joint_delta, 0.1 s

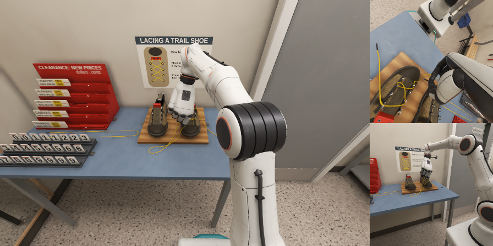R joints -13 25 67 -26 122 147, 620 187 138, 39 25 -88, -92 4 -40, 0, tips 24 58 155, 27 75 157, 9 63 89, -15 61 79, -31 59 72. Torso joints 309. Base. Camera 28 159 587, 78 1 -63, 2 -100 0

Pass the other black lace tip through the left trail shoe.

R529521468490526512500t504520489i504482488m500499500r500500500l501500500
